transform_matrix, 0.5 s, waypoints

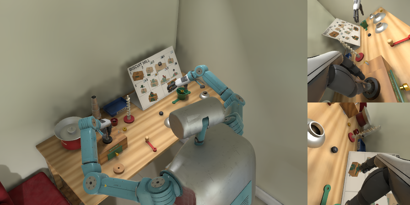R 623 -465 132, 39 -17 -91, 51 86 6, 96, tips 15 -11 123, 21 105 124, 4 106 126. L 627 114 140, 4 -8 -100, -35 93 -9, 8, tips 15 -35 124, 21 -58 125, 3 -59 125. Base. Camera -279 704 1290, 52 -55 -66, -71 -70 2
right matrix: -0.765 0.512 0.390 0.623 0.487 0.857 -0.169 -0.465 -0.420 0.061 -0.905 0.132; gripper: 0.096; thumb: 0.015 -0.011 0.123; index: 0.021 0.105 0.124; middle: 0.004 0.106 0.126
left matrix: -0.934 -0.355 0.036 0.627 -0.356 0.931 -0.078 0.114 -0.006 -0.086 -0.996 0.140; gripper: 0.008; thumb: 0.015 -0.035 0.124; index: 0.021 -0.058 0.125; middle: 0.003 -0.059 0.125
base: 0.000 0.000 0.000

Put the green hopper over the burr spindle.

right matrix: -0.757 0.548 0.356 0.649 0.499 0.837 -0.226 -0.551 -0.421 0.007 -0.907 0.117; thumb: 0.015 -0.012 0.123; index: 0.021 0.105 0.125; middle: 0.005 0.106 0.125
left matrix: -0.905 -0.415 0.095 0.623 -0.421 0.905 -0.063 0.144 -0.059 -0.097 -0.993 0.209; gripper: 0.032; thumb: 0.015 -0.022 0.124; index: 0.021 -0.071 0.125; middle: 0.004 -0.072 0.126
